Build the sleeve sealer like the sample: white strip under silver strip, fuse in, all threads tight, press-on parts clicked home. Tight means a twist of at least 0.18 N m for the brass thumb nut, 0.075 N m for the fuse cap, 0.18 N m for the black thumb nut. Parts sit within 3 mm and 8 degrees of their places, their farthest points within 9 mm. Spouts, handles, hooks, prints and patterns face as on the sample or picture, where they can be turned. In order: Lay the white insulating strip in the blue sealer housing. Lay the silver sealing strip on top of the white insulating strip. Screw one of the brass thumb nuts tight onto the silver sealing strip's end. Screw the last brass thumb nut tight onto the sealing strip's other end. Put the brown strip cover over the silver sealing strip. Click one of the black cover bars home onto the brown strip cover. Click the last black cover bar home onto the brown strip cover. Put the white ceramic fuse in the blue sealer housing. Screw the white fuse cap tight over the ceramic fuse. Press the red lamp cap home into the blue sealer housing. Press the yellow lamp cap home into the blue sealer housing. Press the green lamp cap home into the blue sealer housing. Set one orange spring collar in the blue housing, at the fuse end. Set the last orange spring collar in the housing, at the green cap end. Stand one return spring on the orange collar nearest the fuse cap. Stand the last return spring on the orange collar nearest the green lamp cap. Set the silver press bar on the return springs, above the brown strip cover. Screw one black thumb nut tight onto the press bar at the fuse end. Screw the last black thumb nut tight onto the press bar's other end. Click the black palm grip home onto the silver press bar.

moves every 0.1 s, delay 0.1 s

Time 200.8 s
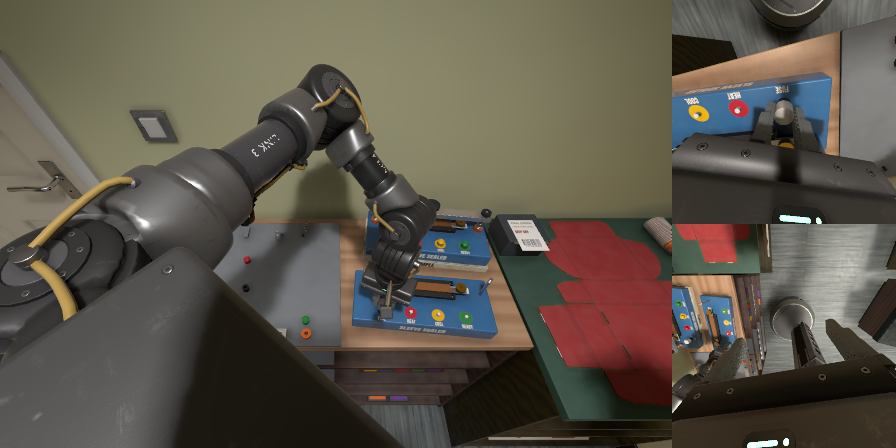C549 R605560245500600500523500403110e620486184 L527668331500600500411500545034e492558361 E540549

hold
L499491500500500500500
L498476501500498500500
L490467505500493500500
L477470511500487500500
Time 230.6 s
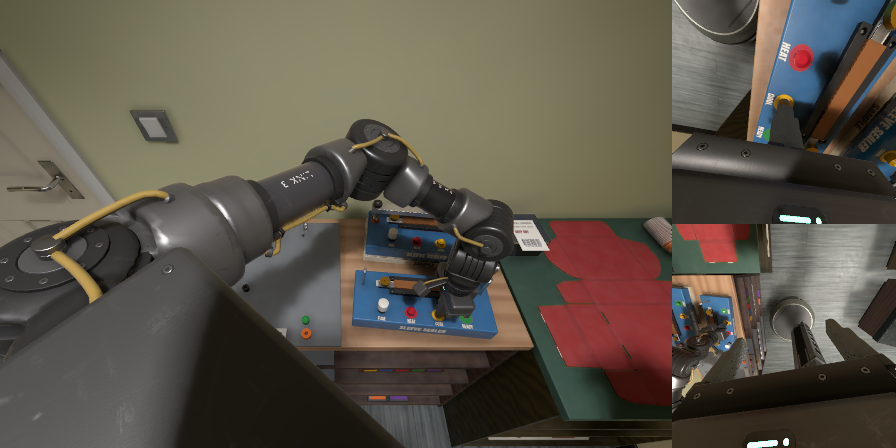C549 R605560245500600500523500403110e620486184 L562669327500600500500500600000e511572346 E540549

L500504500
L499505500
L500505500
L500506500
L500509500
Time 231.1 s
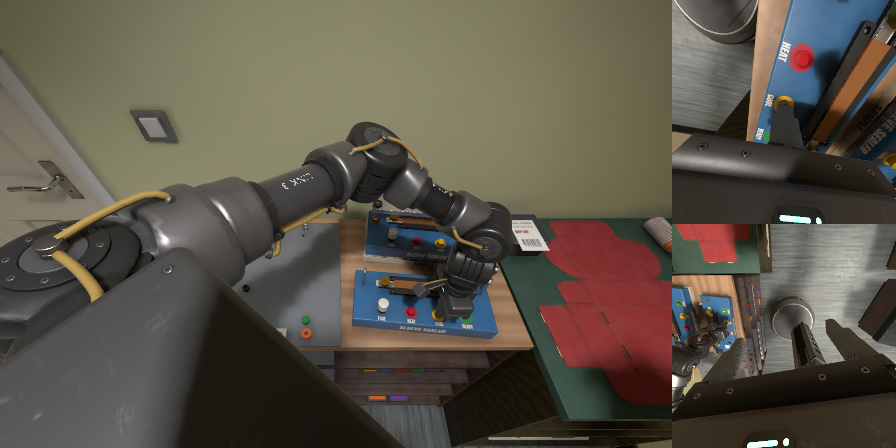C548 R605560245500600500523500403110e620486184 L562670327501600500500500600000e512573346 E540549

L499511500
L499513500
L499515500499500501500
L499517500
hold
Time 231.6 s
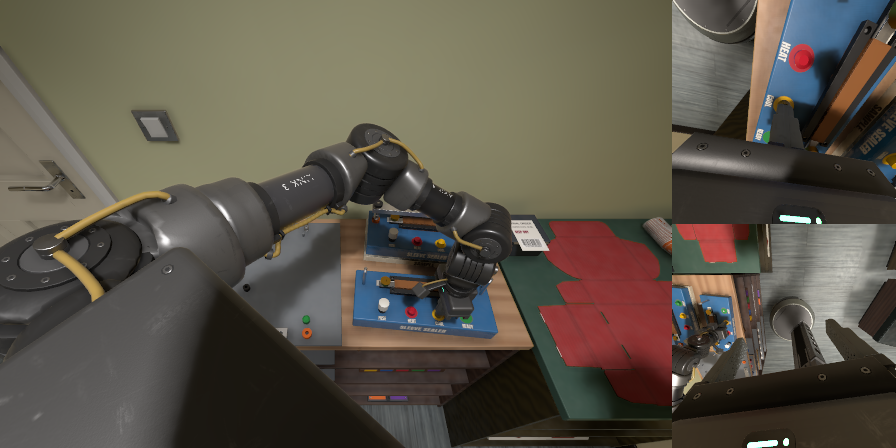C548 R605560245500600500523500403110e620487184 L562670328500600501500499600000e512573346 E540549

hold
hold
L494496500499502500500
L486478500500505500500
L472471500500511500500e479476522
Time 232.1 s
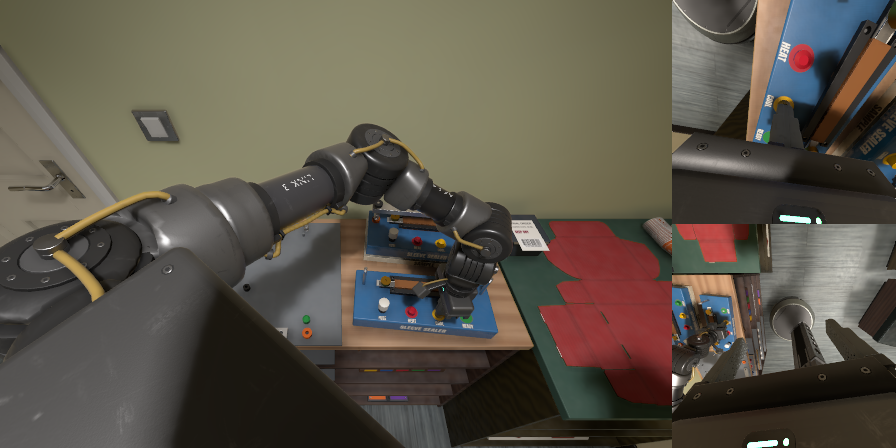C549 R605560245500600500523500403110e619486183 L559667327500600501503499600000e508571348 E540549

L458477499500516500536
L449486499500519500500
L449491499500520500500
L450495500499520501500
L450498500499520501500
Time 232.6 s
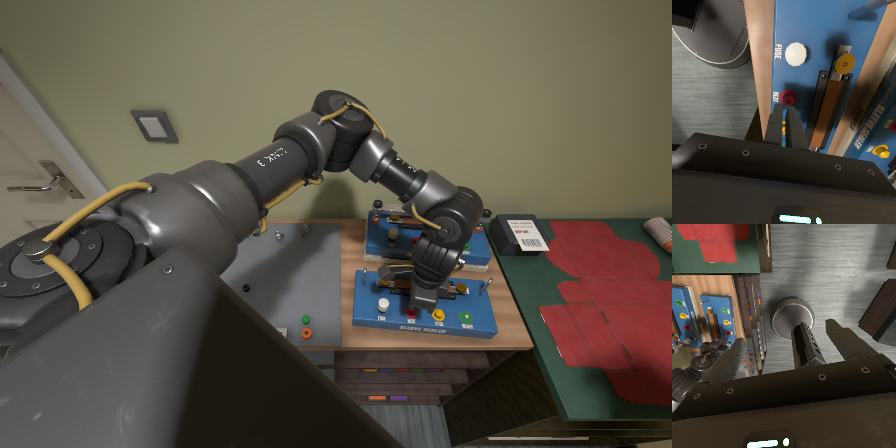C548 R605560245500600500523500403110e620486184 L539660327501600501531499595021e493565360 E540549

L451499500500520501500
L450500500500520500500e465497513
L449502499500520500500e464498512
L448505499500520500500
L449509499500520501500
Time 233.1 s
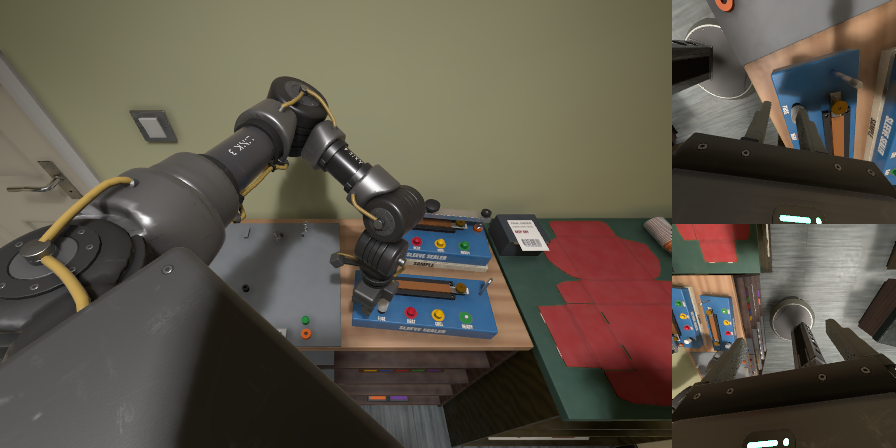C549 R605560245500600500523500403110e620486184 L514660327501600500562499579036e474564367 E540549

L450513500499520501500
L451515500499520501500
L451516500500519500500
L453516499500518500500
L459517499500516500500
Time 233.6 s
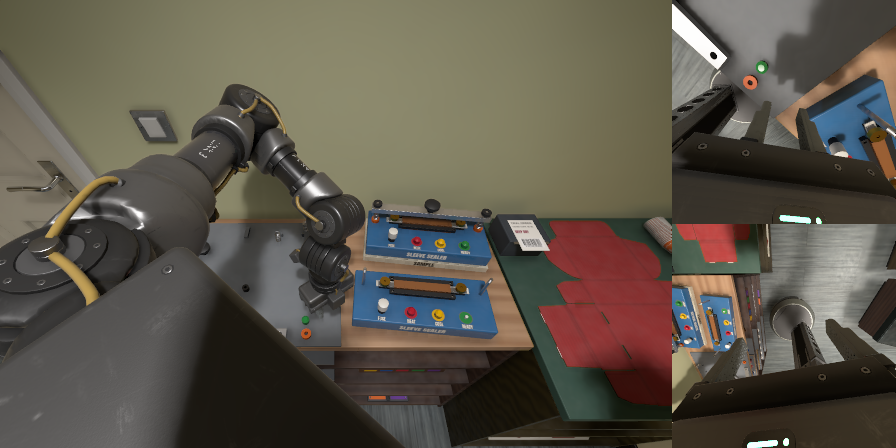C549 R605560245500600500523500403110e620486183 L488667327500600500585500553036e450570368 E540549

L473519499500511500500
L486520500500506500500e487511495
L496514501e496506498
L500505501e501501499
Le500501499
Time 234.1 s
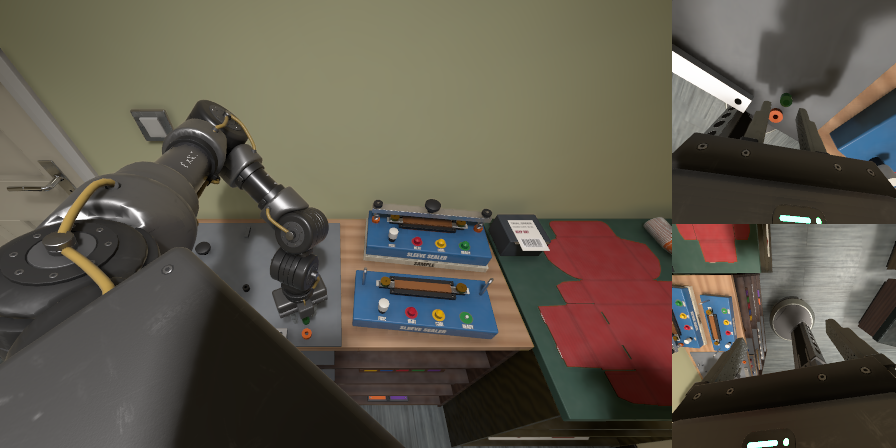C549 R605560245500600500523500403110e620486183 L479675327500600500591500541036e442574367 E540549

hold
hold
hold
L500507502
L501514503
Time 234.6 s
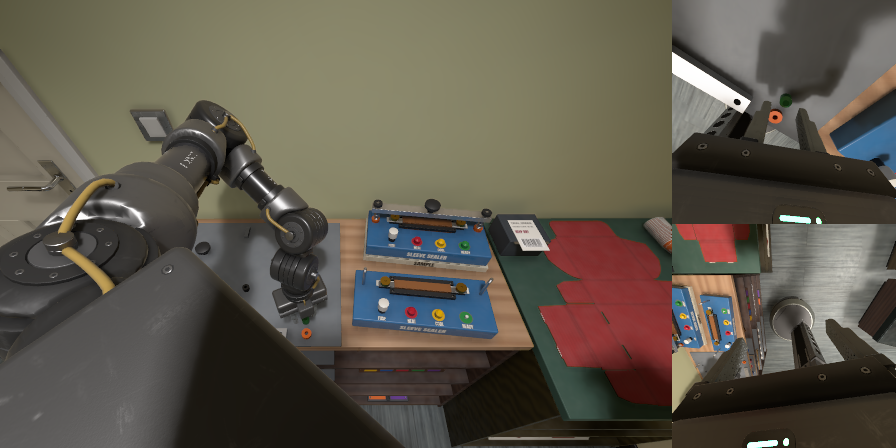C549 R605560245500600500523500403110e620486183 L479675327500600500591500541036e442575367 E540549

L500519502
L500518501
L500513500501500500500
L500507500
hold
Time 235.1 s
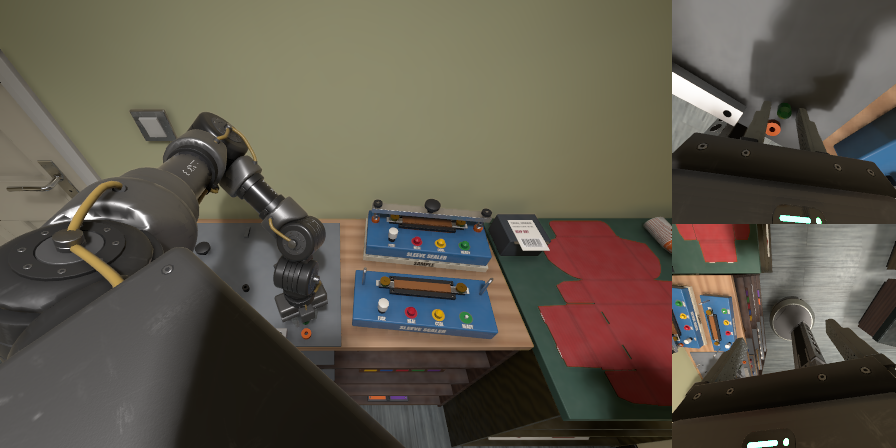C549 R605560245500600500523500403110e620486183 L479683327500600500591500541036e442580365 E540549

hold
hold
L500500500500500500477
hold
hold
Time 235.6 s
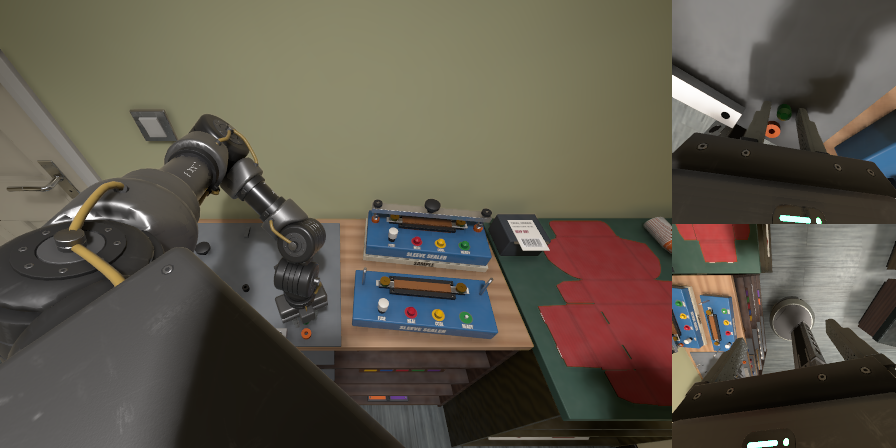C549 R605560245500600500523500403110e620486183 L479683328500600500591500541032e442580365 E540549

hold
hold
hold
L500500500500500500493
L500500500500500500504
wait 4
L503485500500501500500
L509471500500503500500
